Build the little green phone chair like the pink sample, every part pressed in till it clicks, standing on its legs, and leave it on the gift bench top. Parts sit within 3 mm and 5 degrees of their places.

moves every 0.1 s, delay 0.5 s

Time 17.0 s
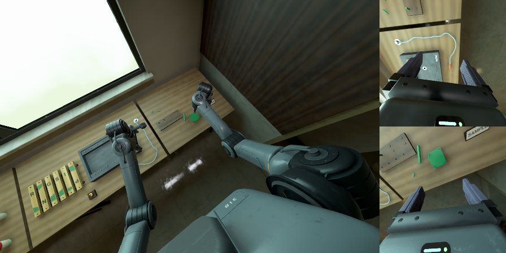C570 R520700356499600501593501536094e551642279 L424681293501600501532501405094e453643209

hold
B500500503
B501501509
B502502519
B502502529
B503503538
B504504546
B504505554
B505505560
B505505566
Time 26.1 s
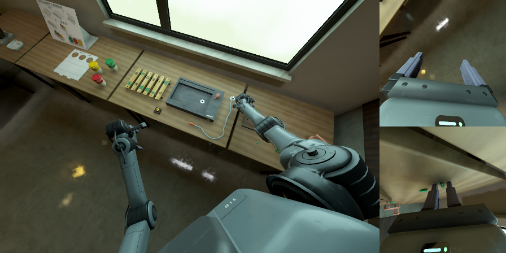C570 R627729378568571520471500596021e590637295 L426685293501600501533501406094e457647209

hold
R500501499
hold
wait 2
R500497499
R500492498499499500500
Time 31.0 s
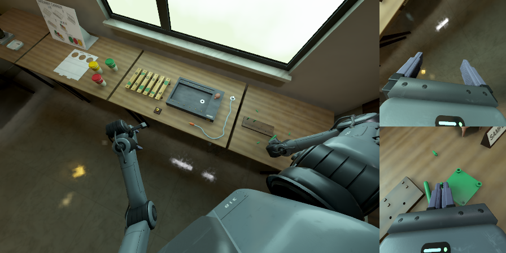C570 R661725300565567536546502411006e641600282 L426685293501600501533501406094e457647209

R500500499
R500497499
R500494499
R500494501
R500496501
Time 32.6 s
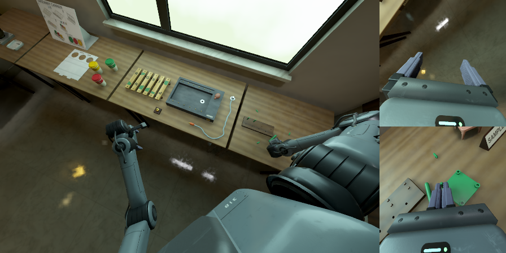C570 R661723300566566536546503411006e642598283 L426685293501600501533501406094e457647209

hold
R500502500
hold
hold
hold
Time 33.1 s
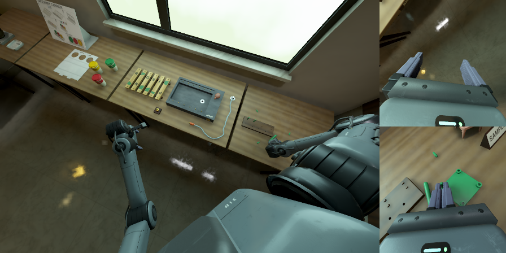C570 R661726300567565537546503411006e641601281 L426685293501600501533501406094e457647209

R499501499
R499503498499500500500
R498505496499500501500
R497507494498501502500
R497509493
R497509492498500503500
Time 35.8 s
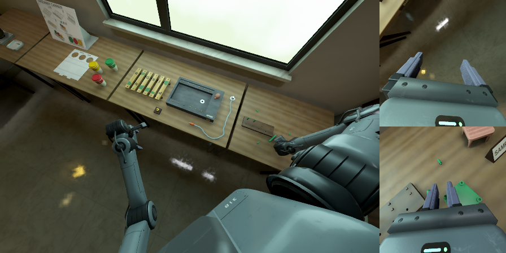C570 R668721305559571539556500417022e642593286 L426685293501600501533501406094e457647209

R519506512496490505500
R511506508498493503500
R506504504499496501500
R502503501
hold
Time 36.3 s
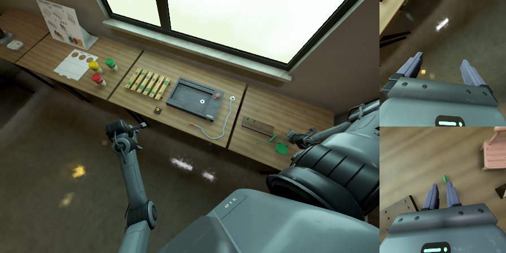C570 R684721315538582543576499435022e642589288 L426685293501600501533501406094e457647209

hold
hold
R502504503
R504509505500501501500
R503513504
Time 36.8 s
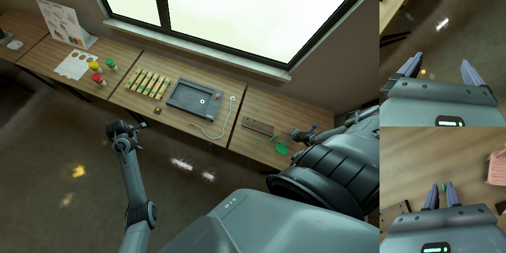C570 R688724318531585543582500442022e643593285 L426685293501600501533501406094e457647209

R502514503500501500478
R501511501
R500505500
R500502500
hold
hold
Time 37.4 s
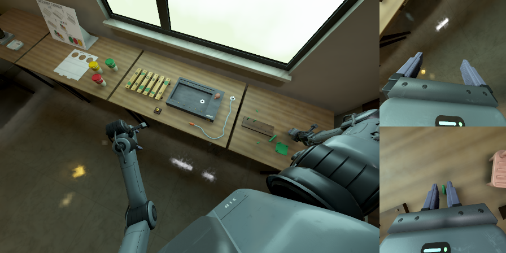C570 R689728320531585543581500441022e642599282 L426685293501600501533501406094e457647209

hold
hold
hold
R501496500
R499490499
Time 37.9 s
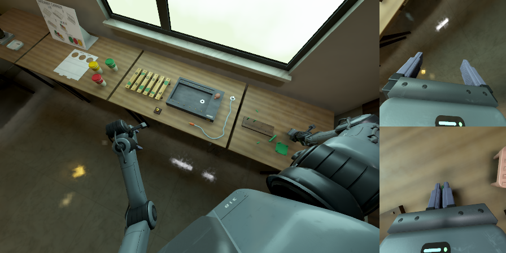C571 R688729320531585542580500440008e640599281 L425684295501600501532501405094e454645211

R494482497500501500500
R488477494500502500500
R477477488500504500500
R467481482500505500500
R461485479500506501500
R459488477500506501500
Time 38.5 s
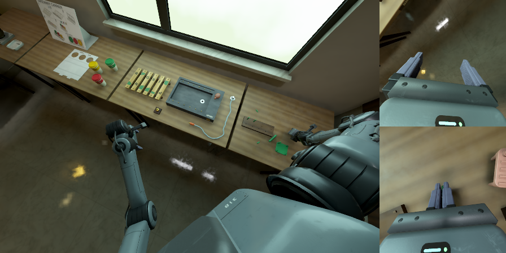C570 R689727320531585543581500441008e642598282 L426685293501600501533501406094e457647209

R458493477500507500500
R458501477500507500500
R458509478499506500500
R458515477499506500500
R460519479500507500500
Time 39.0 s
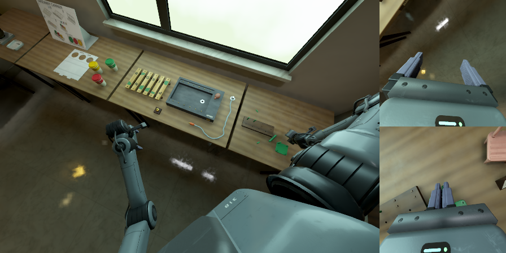C570 R673716311535585540575500434008e641582292 L426685293501600501533501406094e457647209

R463520480501506500500
R471519484500504500500
R480518489500503500500
R490515495
R497511498
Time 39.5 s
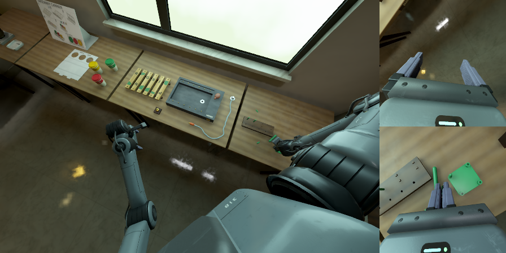C570 R650719299540585535566500425008e641583292 L426685293501600501533501406094e457647209

R500506500
R500503500
hold
hold
R501499500500501500514
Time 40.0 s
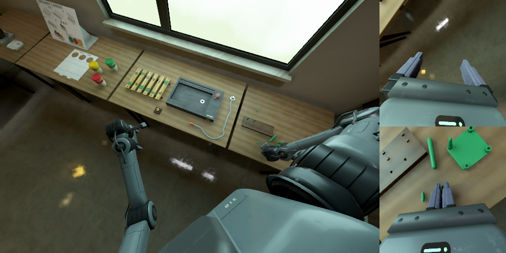C570 R639729292542585533561500421008e642596285 L426685293501600501533501406094e457647209

hold
R500499500
hold
hold
hold
hold
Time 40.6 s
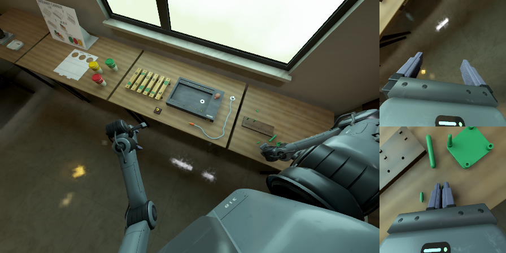C570 R639730292542585532561500421008e641597284 L426685293501600501533501406094e457647209

hold
R500497500499500501500
R500494500498500503500
R500491501495499507500
R500491500491499512500
R500491500486500518500
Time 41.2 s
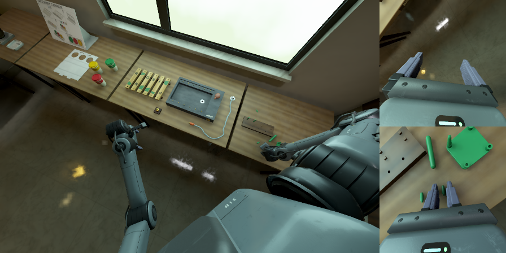C570 R639730292542585532561500421022e641597284 L426685293501600501533501406094e457647209

R499493499482501523500
R499494499479500526500
R498495498478500528500
R498496498478500528500
R498496498479500528500
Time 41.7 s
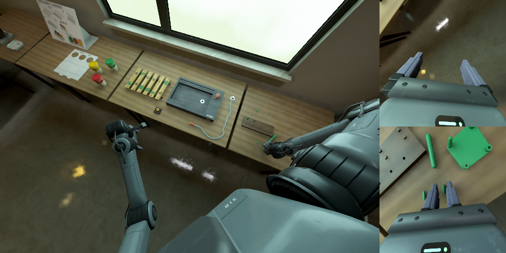C570 R638726292525595520561500421022e641585291 L426685293501600501533501406094e457647209

R499497498479500527500
R499498498480500525500
R497499499484500521500
R496500499488500517500
R496501500492500511500
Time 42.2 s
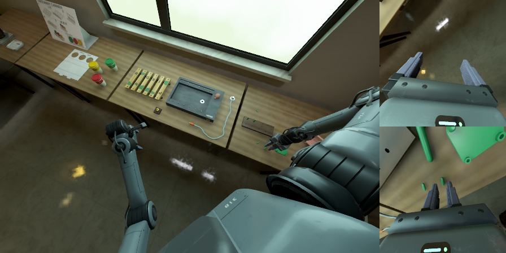C570 R638723292481597485561500421022e639579295 L426685293501600501533501406094e457647209

R498501501496500506500
R501501500498500502500
R501500500
R500500500
hold
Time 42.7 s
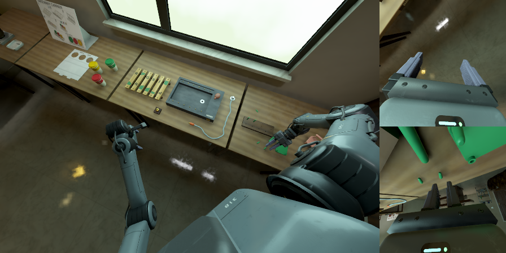C570 R637723291446574459561500421022e636601290 L426685293501600501533501406094e457647209

hold
R500505499500501500500
R500510499
R499514499500501500500
R500514499500501500478
R500510499500501500500
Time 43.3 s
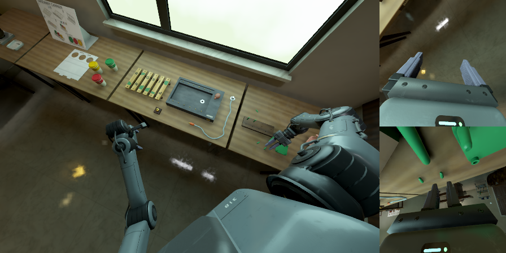C570 R637723291444571457561500421022e632607291 L426685293501600501533501406094e457647209

R501506500
hold
hold
hold
hold
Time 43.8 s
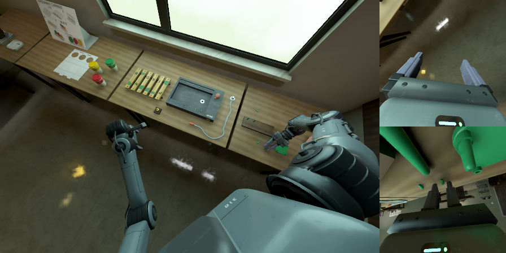C570 R637728291443571458560500420022e628614290 L426685293501600501533501406094e457647209

hold
R501498500
R502494500500501498500
R505489500498502494500
R508486501495503489500
R512485502493505483500
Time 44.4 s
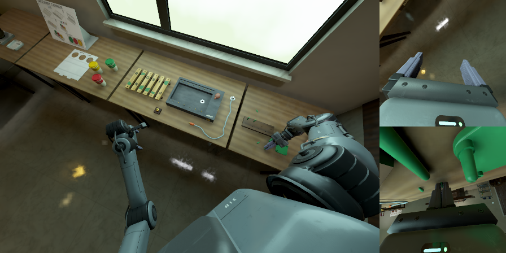C570 R637729291443570458559500420007e627616289 L426685293501600501533501406094e457647209

R516485503491507478500
R519486503491508474500
R520488503491510471500
R521490503493511469500
R521491503495511468500
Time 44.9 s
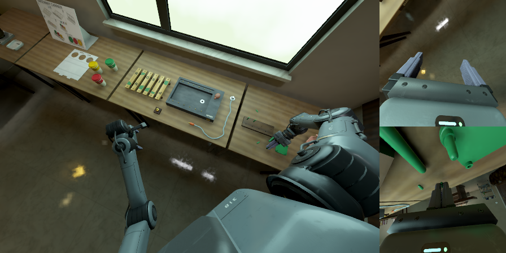C570 R639725291451575457555489418007e632608291 L426685293501600501533501406094e457647209

R522493503497512468500
R522496503500512468500
R522500503502511469500
R521503503504511469500
R521505503506511468500
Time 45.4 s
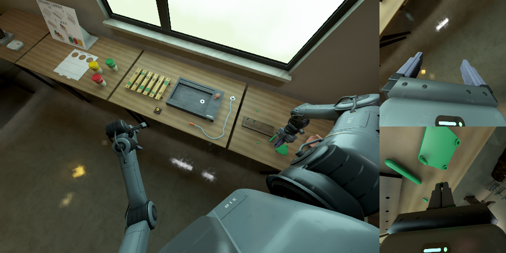C570 R650718293486586450524454414007e637593295 L426685293501600501533501406094e457647209

R521505503508511468500
R521506503510510470500
R520506503510508472500
R516506502509506477500
R512506502508504483500
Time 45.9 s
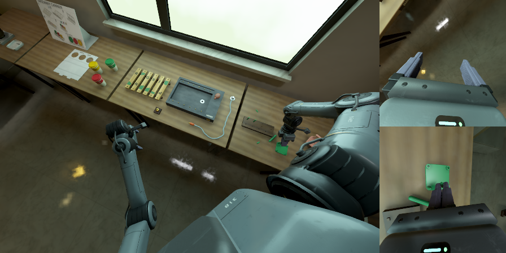C570 R662717295527583452475458413007e636592296 L426685293501600501533501406094e457647209

R508504501505502489500
R504503501503501495500
R502502501501501498500
hold
hold
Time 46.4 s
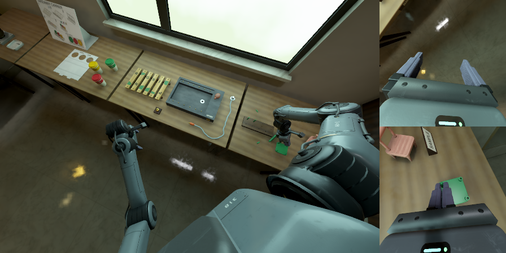C570 R672721296558570459448493415007e631604294 L426685293501600501533501406094e457647209

hold
R501503498
R502506497
R502508497
R502508498
R502506499
